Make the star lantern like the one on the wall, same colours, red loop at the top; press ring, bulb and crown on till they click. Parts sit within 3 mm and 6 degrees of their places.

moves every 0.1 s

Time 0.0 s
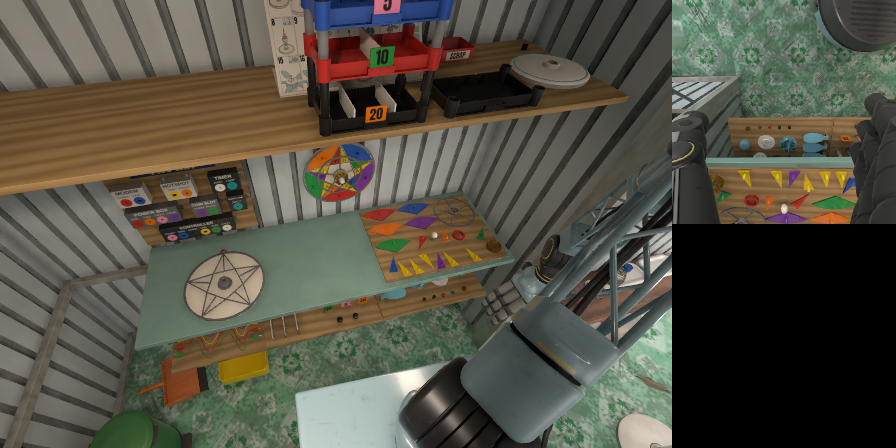C549 R649727365501600500402500482152t500408676i530590678m500590678r470590678e627550330

hold
Ri500503499r500503499
Ri500513494r500513494
Ri500520490r500520490
Ri500528483r500528483
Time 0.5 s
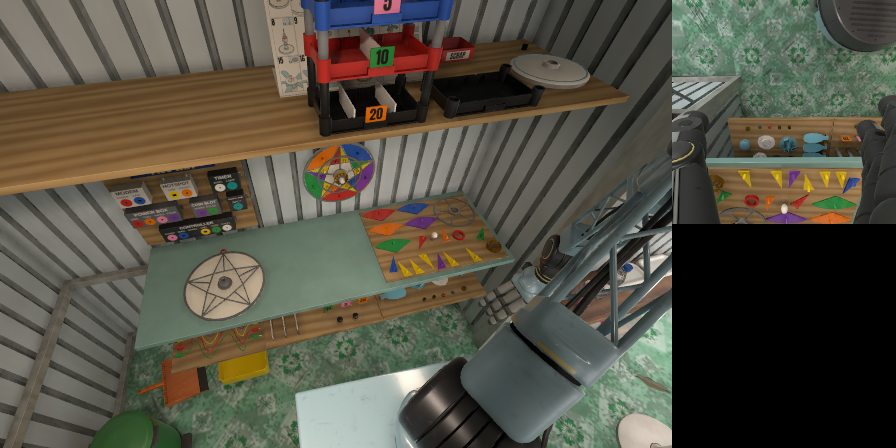C549 R649727365501600500402500482152t500408676i530606671m500590678r470606671e627550329

Ri500521485r500521485
Ri500511491r500511491
Ri500505496r500505496
hold
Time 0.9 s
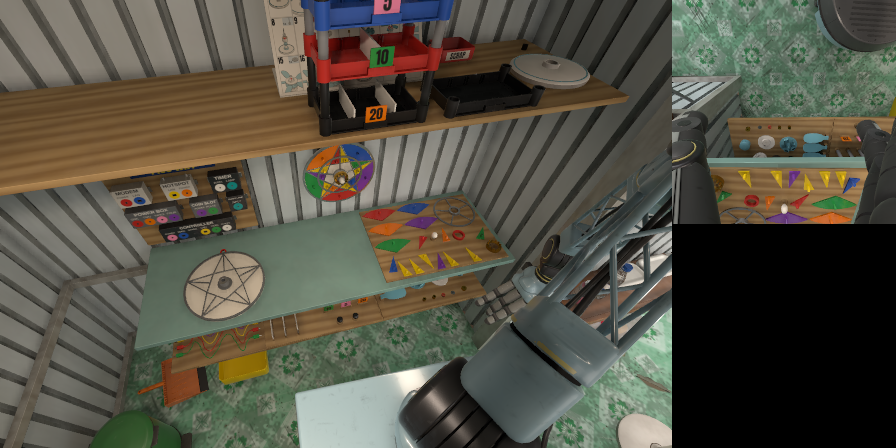C549 R649727365501600500402500482152t500407676i530619662m500590678r470619662e627550329

Ri500505496r500505496
R500502500i500505496r500505496
R500508500e500508500
R500515500e499516499
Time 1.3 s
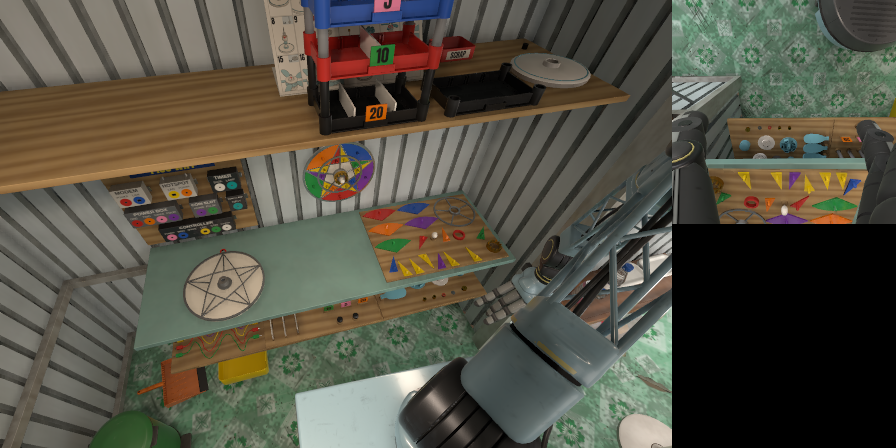C549 R649728365500600500402500482152t500407676i530622659m500590678r470623659e628549330

R500522500i500503497r500503497e500522500
R500526500e502525503
R500525500e501523503
R500522500e500522501
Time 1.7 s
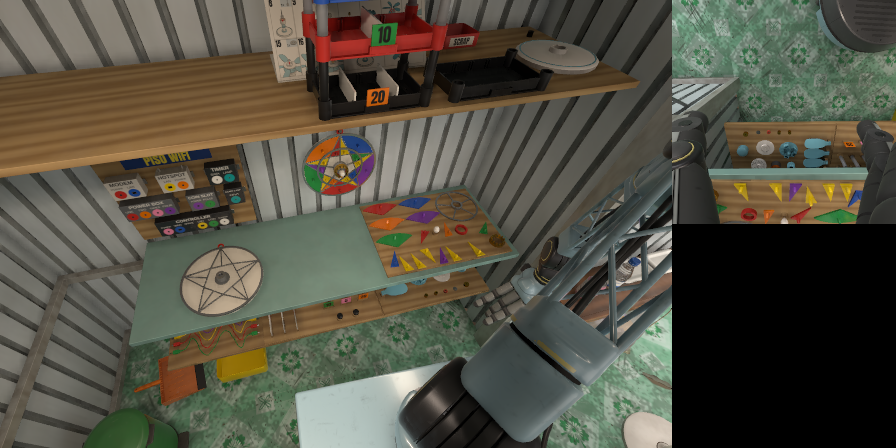C549 R649729365500600500402500482152t500407676i530622659m500590678r470622659e628550330

R500519500e499520499
R499520500e500520499
R500520500e500520500
R500520500e500520500
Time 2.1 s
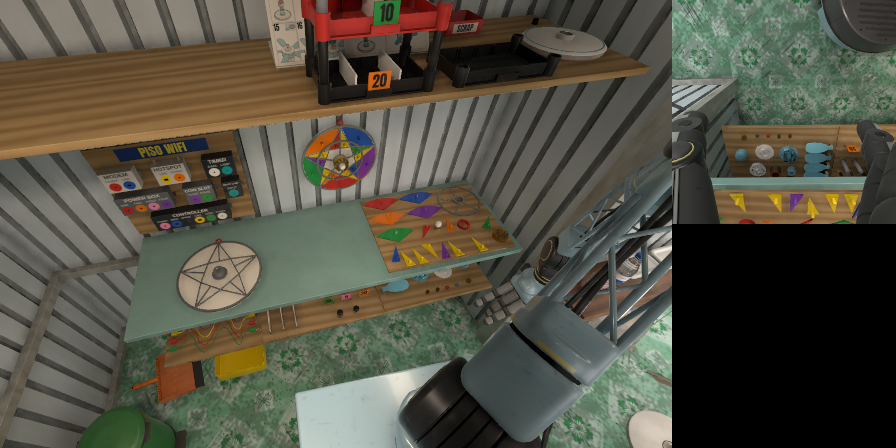C549 R649729365500600500402500482152t500407676i530622659m500590678r470622659e628550330

R500520500e500520500
R500516500e499517498
R500509500e498511496
hold
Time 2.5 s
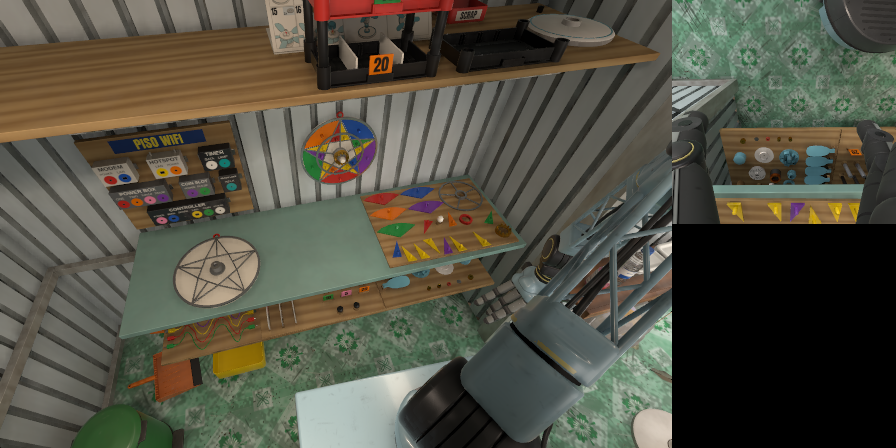C549 R649727365501600500402501482152t500407676i530622659m500590678r470622659e627550330

hold
hold
hold
hold
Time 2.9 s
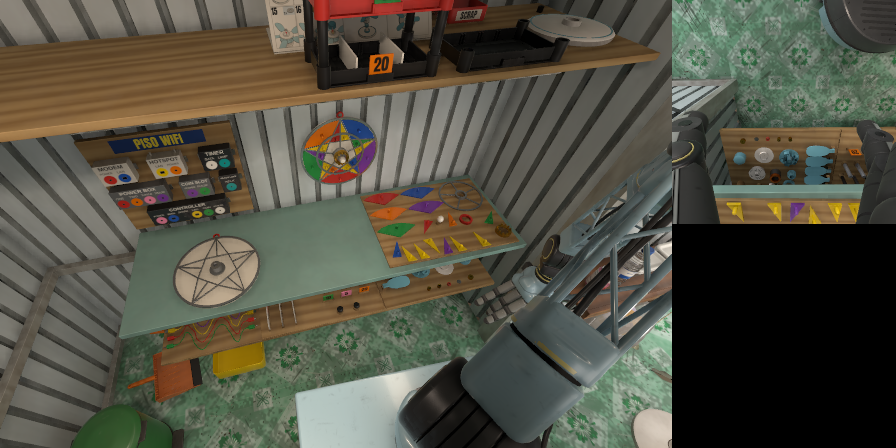C549 R649727365500600500402500482152t500407676i530622659m500590678r470622659e627550329

R492500502t500503500i500502498m500497500r500502498
R483501506t500507500m500493500
R470500511t500510500m500491500
R460500514t500510500i500503497m500490500r500503497
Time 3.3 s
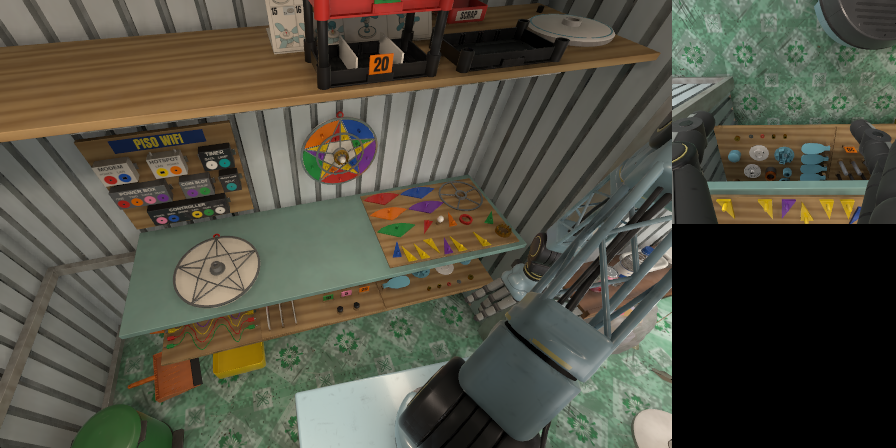C549 R640727368500600500402500482142t500416676i530621660m500581679r470621660e623549333

R453500517t500510499m500490499
R448500518t500508499m500490499
R448500518t500507500m500490500
R448500517t500506500m500490500
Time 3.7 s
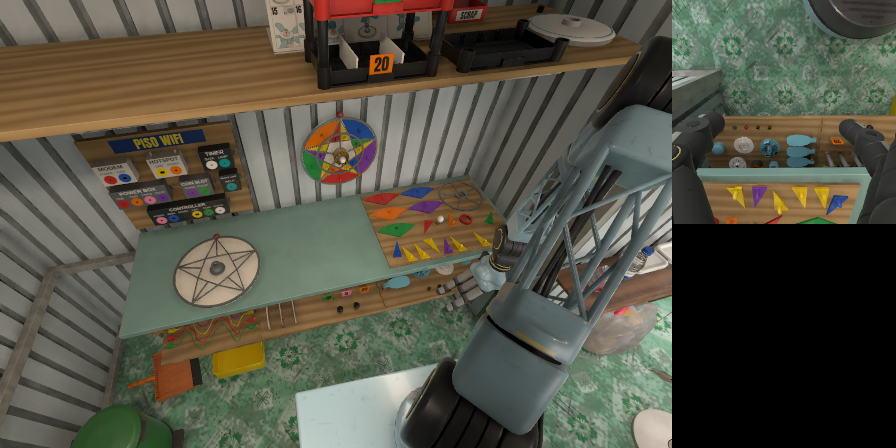C549 R618727376501600500402501482120t500425676i530621661m500569678r470621661e609547345

R448500518t500507500m500489500
R448500518t500507500m500488500
R448500519t500508500m500488500
R448500518t500508500m500489500
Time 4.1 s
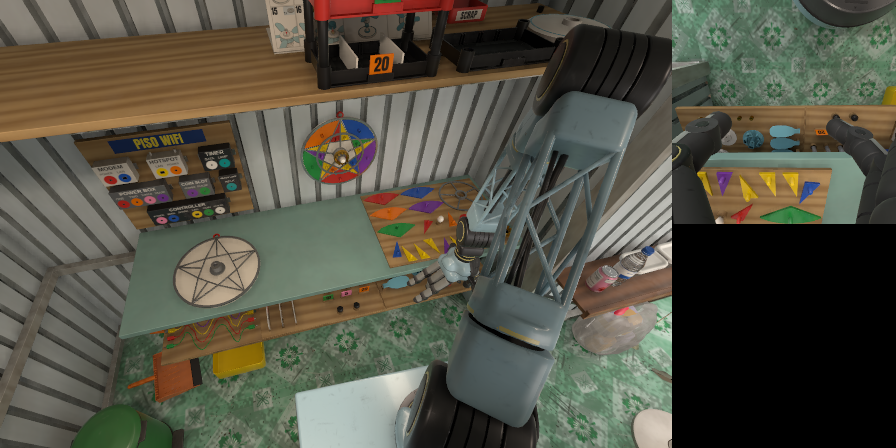C549 R596727384501600500402501482098t500433676i530621661m500554678r470621661e591546355

R448500518t500509500m500489500
R448500518t500509499m500489500
R449500518t500509499m500488500
R449500518t500509500m500488500e460502512
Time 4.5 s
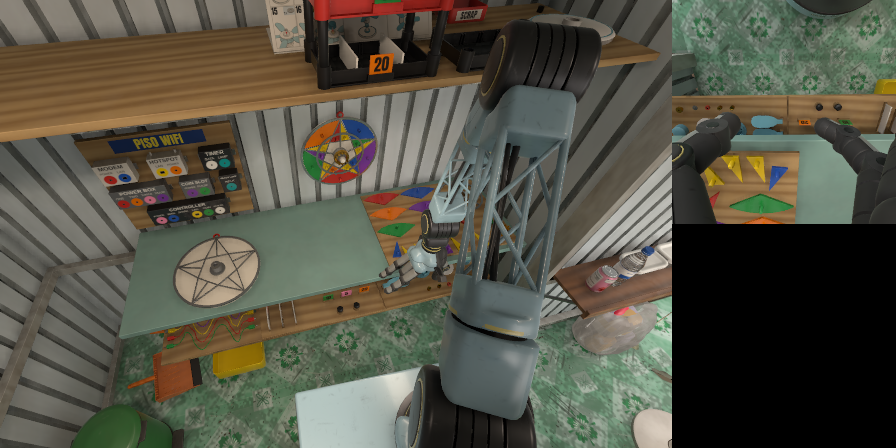C549 R574727392501600500402501482075t500443676i530621661m500541678r470621661e573546362

R449500518500500501500t500509500m500488500e460503510
R449500518t500510500m500488500
R451501517t500511500m500495500
R456501515t500512500m500495500
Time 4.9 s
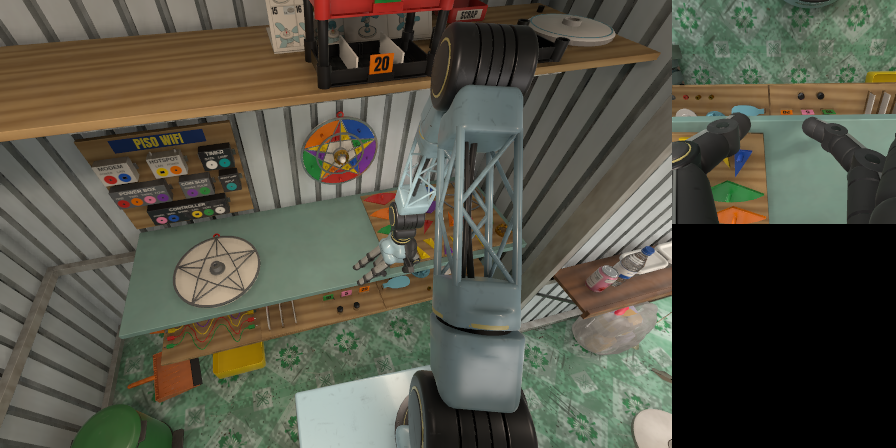C549 R552727400500600500402500482052t500454676i530621661m500530678r470621661e556547366

R467500512t500512500m500496500
R479500508t500512500
R490500504t500512500
Rt500503499i500503497m500493498r500503497
